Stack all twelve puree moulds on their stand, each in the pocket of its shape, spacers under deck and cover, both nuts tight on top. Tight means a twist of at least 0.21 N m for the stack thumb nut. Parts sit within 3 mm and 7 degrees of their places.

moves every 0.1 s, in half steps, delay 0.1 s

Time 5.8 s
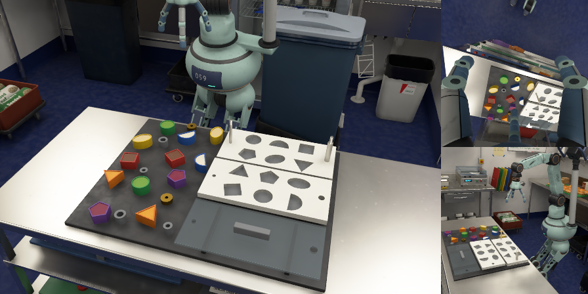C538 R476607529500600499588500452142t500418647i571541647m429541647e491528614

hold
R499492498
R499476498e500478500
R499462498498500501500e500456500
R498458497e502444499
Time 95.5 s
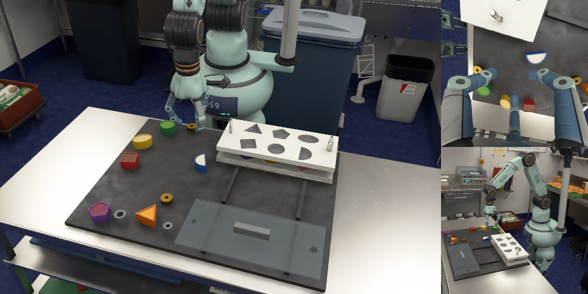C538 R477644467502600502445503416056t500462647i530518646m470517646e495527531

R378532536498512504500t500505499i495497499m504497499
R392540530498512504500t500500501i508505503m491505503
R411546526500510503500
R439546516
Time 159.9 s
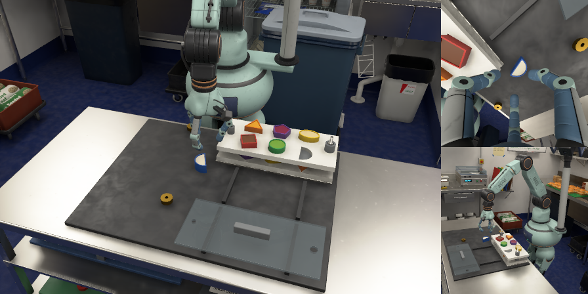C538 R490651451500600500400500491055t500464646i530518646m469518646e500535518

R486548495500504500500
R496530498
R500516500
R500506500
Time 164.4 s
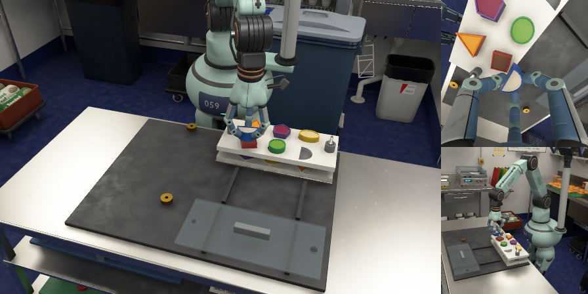C538 R523639448499600500497500400030t500477646i520512646m481511646e513531522

R574502494499420498500
R574502494500420497500
R573502497502418499500
R572506495500420500500
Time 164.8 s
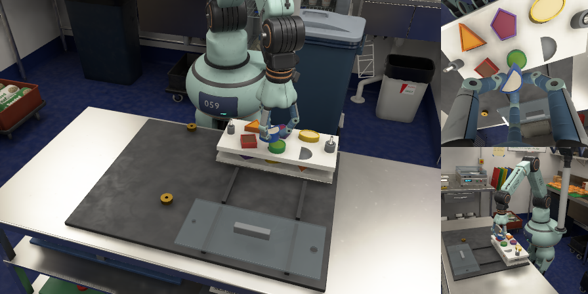C538 R541639447499600500561500421030t500477646i520512646m481511646e520534520

R570510496500422500500
R568516496500426500500
R560524496500436500500
R552532495499452498500
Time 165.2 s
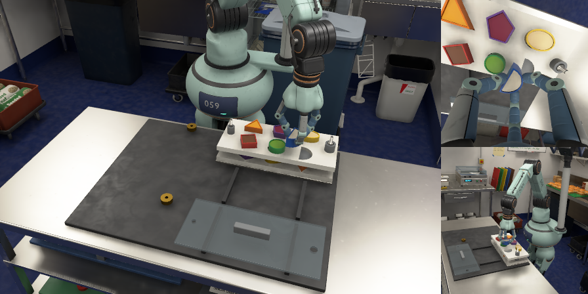C538 R554643446499600500590501457030t500477646i520512646m481511646e527537517

R538532496499470498500t500510496i490492495m510492495
R519526498500486500500t500508497i492493496m507493496
R506516501
hold
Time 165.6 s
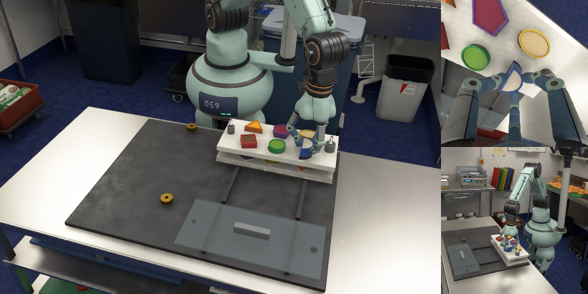C538 R559649446499600499596501471030t500477646i520511646m480511646e530541514

hold
hold
R500500500
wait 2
R499502498500502500500
R500506497500504500500
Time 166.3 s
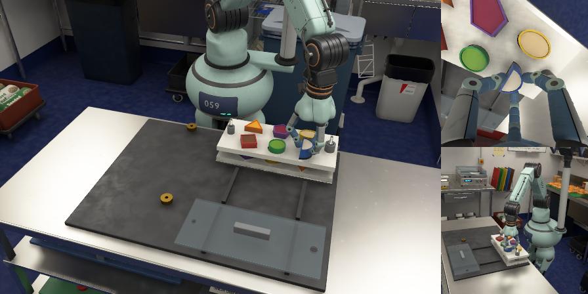C538 R559649446499600499595500470030t500477646i520511646m480511646e530541514

R500506497
R500506500
R500508500
R500510500
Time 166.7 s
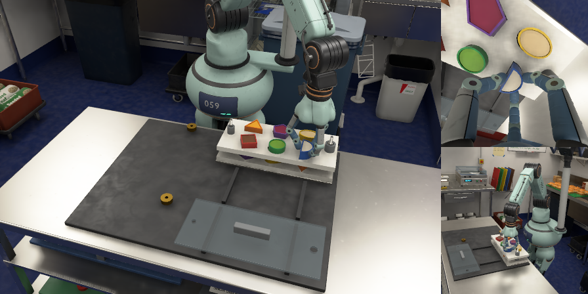C538 R559650446499600499595500469030t500477646i520511646m480511646e531541514

R500510500
R500512500
hold
hold
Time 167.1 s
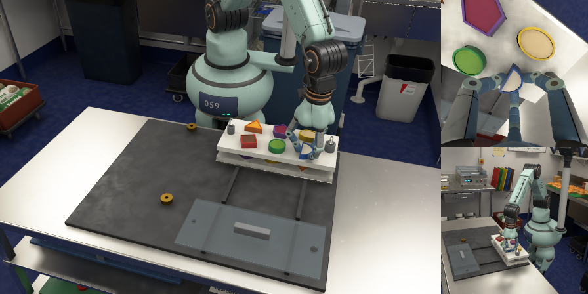C538 R559652446499600499595500469030t500477646i520511646m480511646e531542513

hold
R500500500500498500500t500507498i494495498m506495498
R500500500501496502500t500502499i498498499m502498499
R500498500500496500500t500499500i501501500m499501500
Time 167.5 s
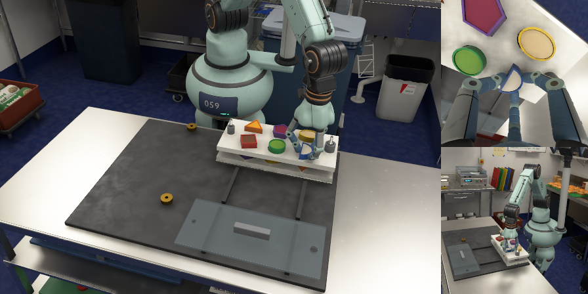C538 R559652446499600499595501470031t500476647i520512646m480511646e531542513

R500496500500496500500t500497500i503502500m497502500
R500486500500496500500t500495500i504502500m496502500
R498476497t500490500i508505500m491505500
R485468481t500492500i507504500m493504500
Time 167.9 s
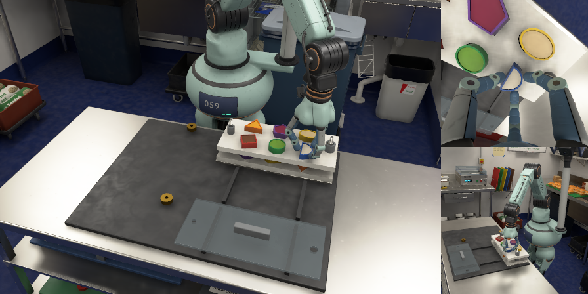C538 R559649445499600499596501473045t500468647i526515647m474515646e530541514

R471468459497500500500t500496500
R453478433i502501500
R441490417494502499500
R434500412492502499500
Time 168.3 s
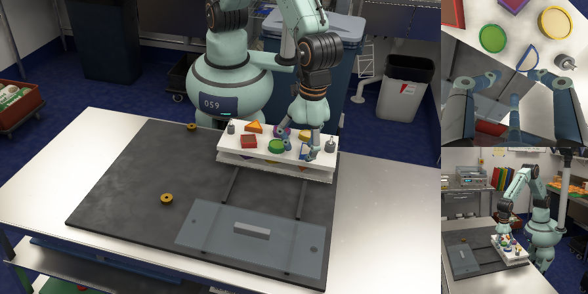C538 R548645430500600496596499472052t500466647i529517647m471517646e526545509

R433504410492502499500
R434508407492502499500
R436510408492500499500
R435512409490500500500
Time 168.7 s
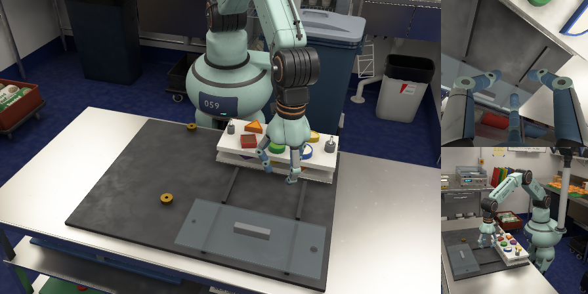C538 R536646412501600492596497472052t500466647i529517647m471517646e521556499

R436516410490502500500
R438520414492502499500
R443524420492502499500
R456528440
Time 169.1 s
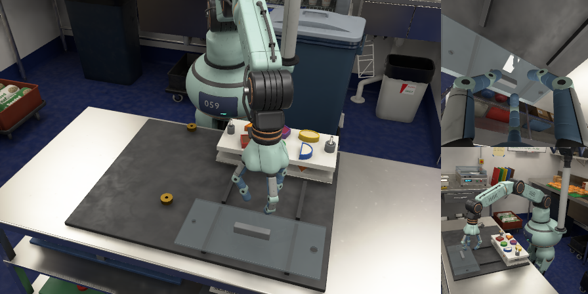C538 R522650394501599486595495471052t500466647i529517647m471517646e515574488

R474526462
R489520479
R495512491
hold
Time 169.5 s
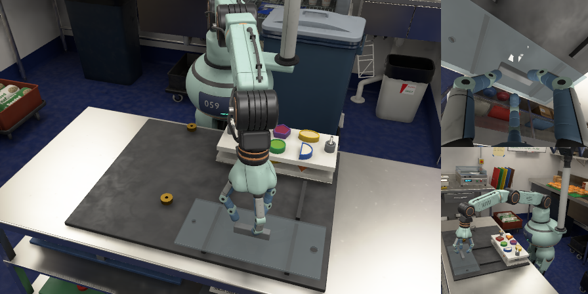C538 R518654388501599485595495471052t500466647i529517647m471517646e514586484

R500502500
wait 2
Rt500492500i497498501m503498501
hold
Rt500492500i497498501
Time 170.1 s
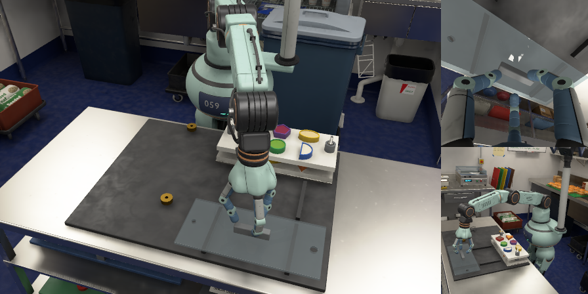C538 R518654388501599485595495470053t500463647i528516647m472516647e514586484

Rt500493500i496498500m504498500
Ri495497500m505498500
Rt500496500i495497500m505498500
Ri495497499m505497499
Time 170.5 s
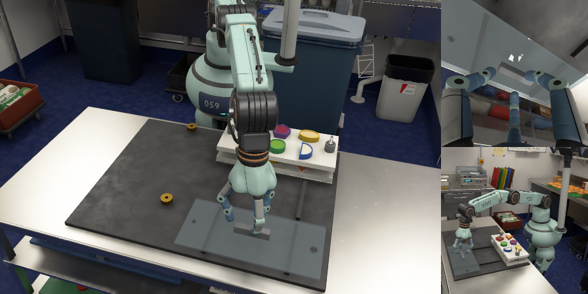C538 R518654388501599485595495470051t500454647i524514647m476514647e514586484

hold
hold
R499512498
R499526498
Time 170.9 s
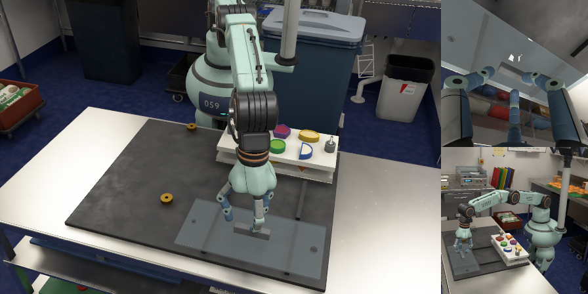C538 R518655388501599485595495470046t500453647i520511647m480511646e514586484

R499528498
R500522500498498501500
R500516500
R500508500500500500500
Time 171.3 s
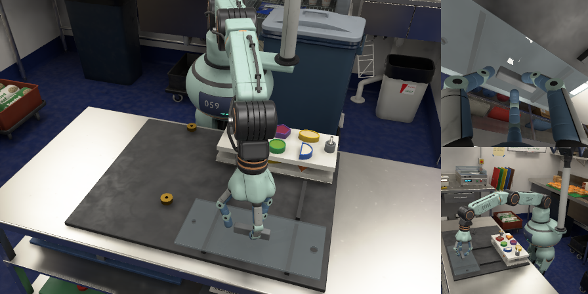C538 R518660388501599484596495471046t500453647i520511647m480511646e514587484

R500504500
hold
hold
Rt500505500i496498500m504498500
hold
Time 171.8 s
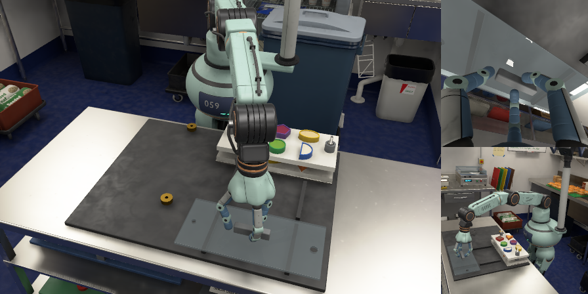C538 R518661388501599485596495471046t500453647i520511647m480511646e514588484

Rt500505500i496498500m504498500
Rt500506500i496497500m504498500
Rt500501500i499500500m504498500
Rm504498500
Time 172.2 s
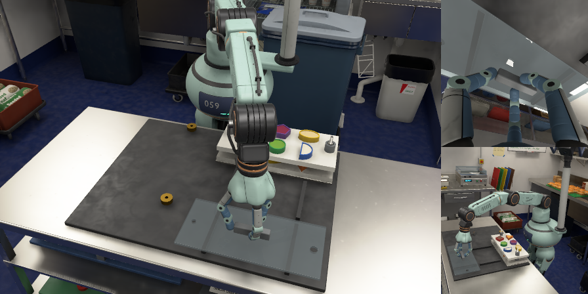C538 R518661388501599485596495471036t500459647i516509647m485509646e514588484

Ri500500499m504497500
Rt500507499i492496497m505497497
Rt500513497i486492493m511494493
Rt500517496i481490490m516491490
Rt500513497i485492492m513493492
Rt500509498i488493494m510494494
hold
Rm511494494
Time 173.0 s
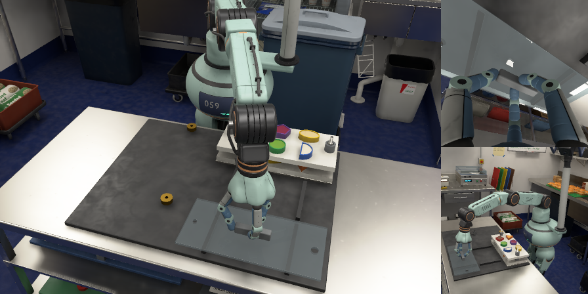C538 R518661388501599485596495471031t500461647i515509646m487507646e514588484

hold
hold
R500500500
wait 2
R500490500
R502478503
R503464510t500510497i487493493
R505454519t500512497i485492492m513494493
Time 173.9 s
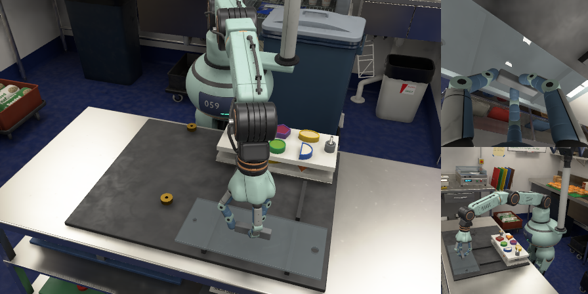C538 R518657389501599485596495471031t500461647i515508646m487507646e514584485

R510444535t500513497i483492491m515493492
R516444551t500513497i483491490m515492491
R520450565
R523458576i483491490
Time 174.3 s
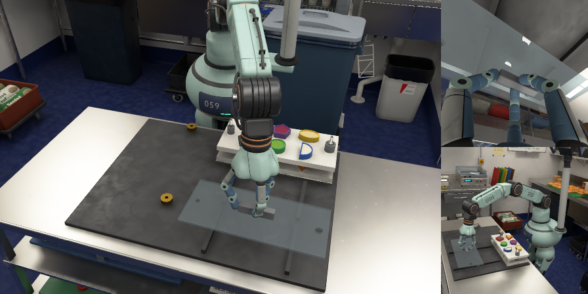C538 R521648397501599484596495471031t500462646i514509646m488508646e514564493

R523466579
R524472580
R525476582
R525478582
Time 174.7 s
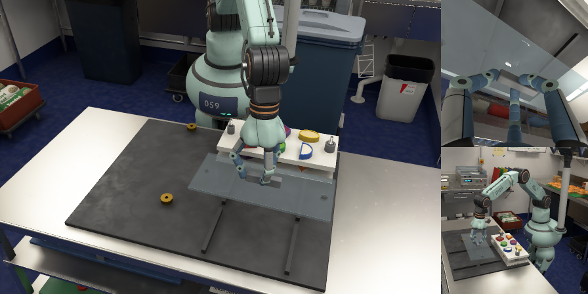C538 R526641414501599484596495471031t500462646i514509646m488508646e516546506

R525480582
R525482582502498499500
R525482582
R525482582
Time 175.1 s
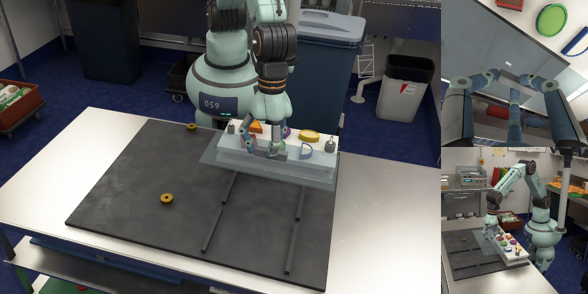C538 R532637432501599484596494472031t500462646i514509646m488508646e517534519

R525484582503500500500
R525488582
R521492577i482492490
R520496568
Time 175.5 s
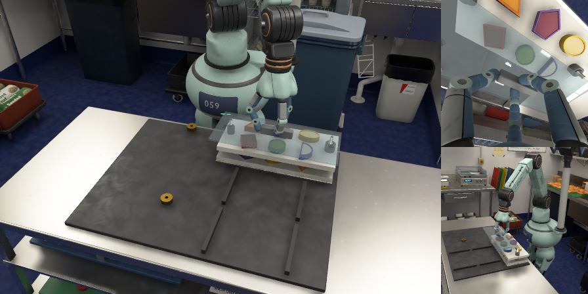C538 R537635449501599484596495472031t500462646i514509646m488508646e517526532

R517504555
R513510540
R508512524
R503510510
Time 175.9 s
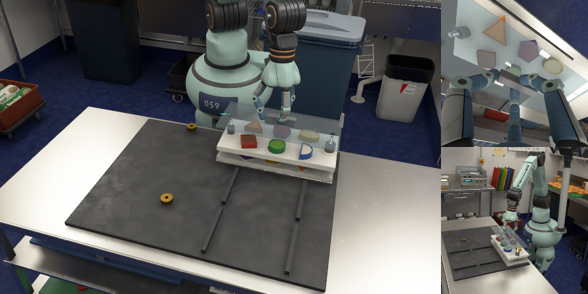C538 R541637461501599485596495472031t500462646i514509646m487508646e517524537

R501506504
hold
hold
hold
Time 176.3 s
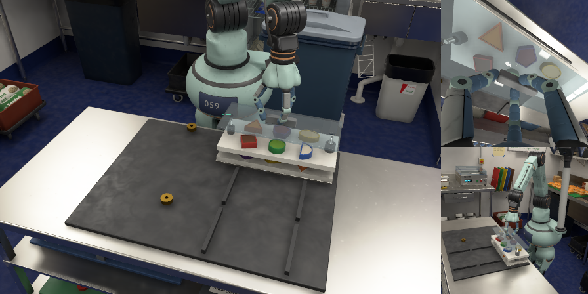C538 R541638461501599485596495472031t500462646i514509646m487508646e517524536

Ri482492490m516493492
hold
hold
R498498501503498498500
R498498501505496496500
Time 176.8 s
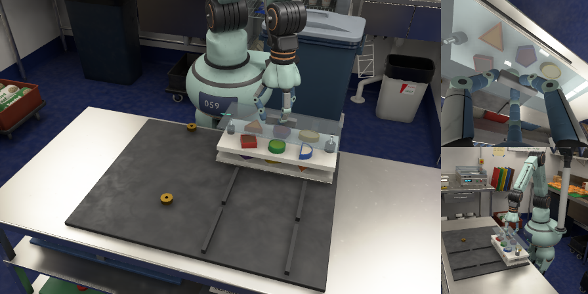C538 R541638461502599486596494472031t500463646i514510646m487508647e517524536

R497500500505496496500
R500500500505498496500
R500500500m517492491
R500500500
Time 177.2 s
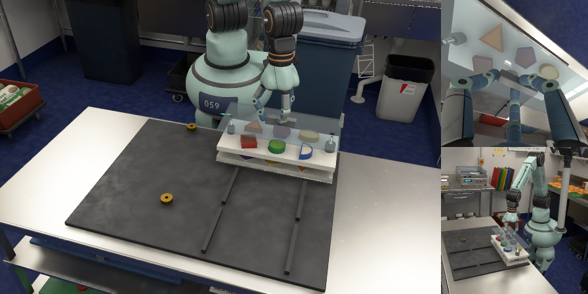C538 R541638461504599489596493474031t500463646i514510646m487508647e517524535

R500502500
R500504500
R500506500
R500504500
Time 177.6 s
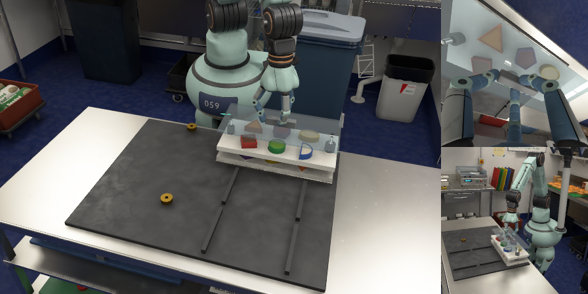C538 R541639461504599489596493474031t500463646i514510646m487508647e517525534

R498502501
hold
Rt499511497m517492490
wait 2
R500504500
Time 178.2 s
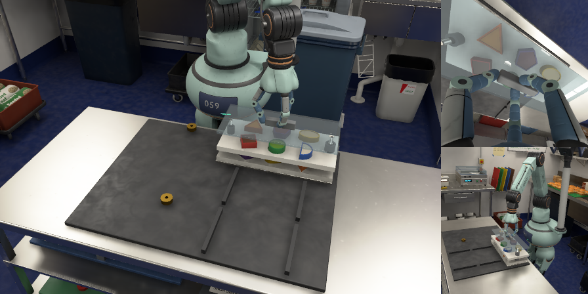C538 R540640461504599489596493474031t500463646i514510646m487508646e517525534

R500512500
R501516502
R501516502
R500512500
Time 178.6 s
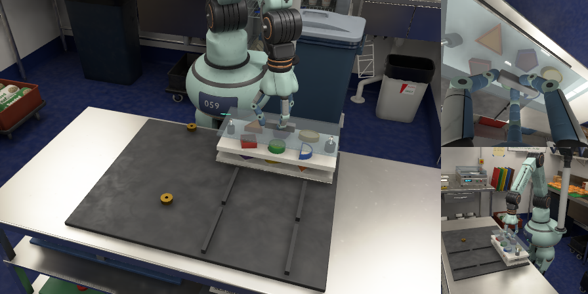C538 R541643461504599489596493474031t500463646i514510646m487508646e518526532

R498508501
R498504501
Rt499511497m515494492
R501500502
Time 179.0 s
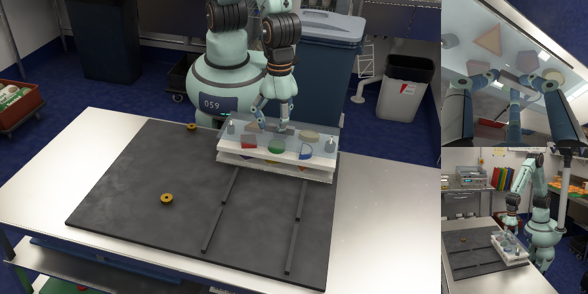C538 R540645461504599489596493474031t500463646i514510646m487508646e518526531

Rt499511497m517493491
R501502502501498502500t499508498i486494493m513495493
Rt500503499i495498498m505498498
R501500502500496500500t500499500i501500500m499500500
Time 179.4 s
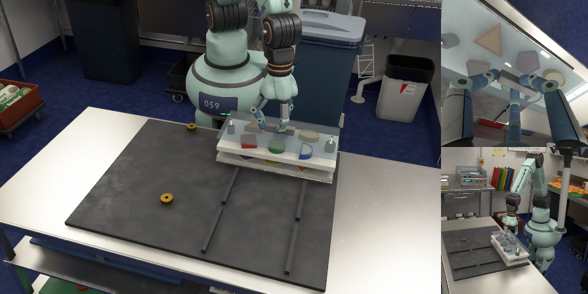C538 R540645461503599489596494474031t500462646i514510646m486508646e518526531

R501500502500494500500t500497500i503502500m498502500
R500496500t500495500i505503500m497503500
R500486500500496500500t500483500i524513500m475515499
R497474502t500484500i525513500m469519498
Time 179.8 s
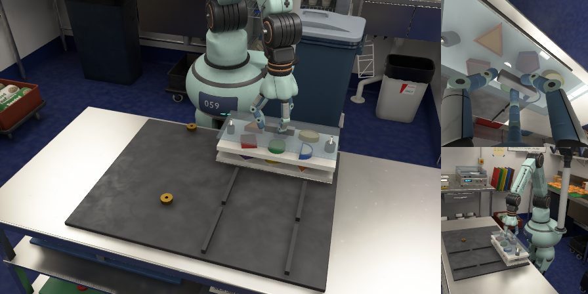C538 R540643461504599490597494478058t500451647i526517647m474516647e518526532

R479468511t500491500i520510500m478513499
R462468519t500502500m491505500
R471480515503498500500t500507500m500499501
R491494505t500507500
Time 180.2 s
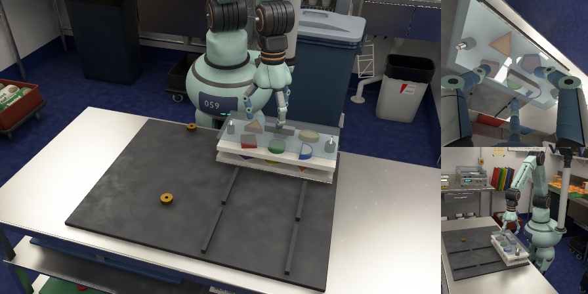C538 R535637464504599490598494479081t500450647i540524647m458524647e514523538

R500500500500500500500i501500500m501499500
hold
hold
hold
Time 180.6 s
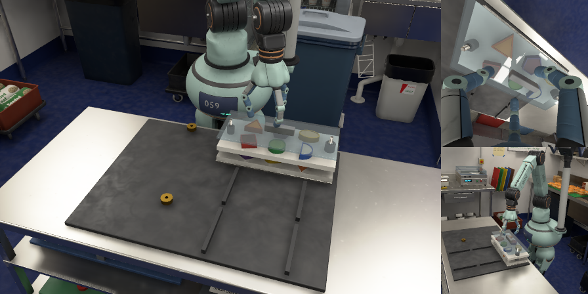C538 R535637465504599490598494479078t500453647i541524647m459524647e514523538

hold
R482502509501500502500t500512500i490494500m510494500
R460504521
R437504533503498500500t500512500i490494500m510494500
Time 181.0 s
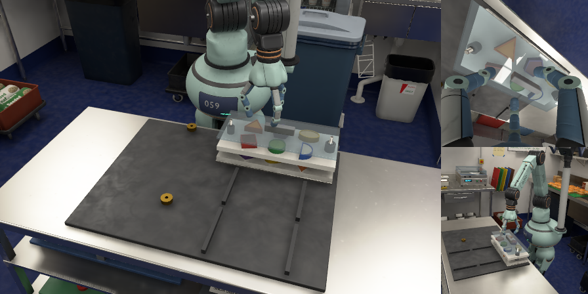C538 R529638467504599491598494479060t500463647i533519647m467519647e513522540

R420504544504496502500t500507500i493496500m507496500
R405506553505496504500t500505499i494497499m506497499
R396508558505494504500t500504500i496498500m504498500
R390512560507494502500i497498499m503499499
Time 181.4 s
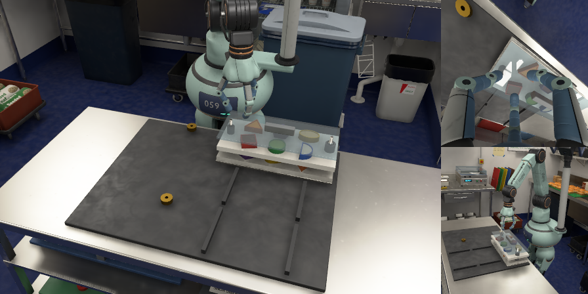C538 R508640479503600494598496483046t500470646i527516647m473516646e507519547

R390518560508494504500t500507498i492495497m508495497
R396534555506494505500t500502499i497498499m503498499
R403550552506496505500t500506498i492495498m508495498
R425566540505496504500t500500501i500500501m500500501
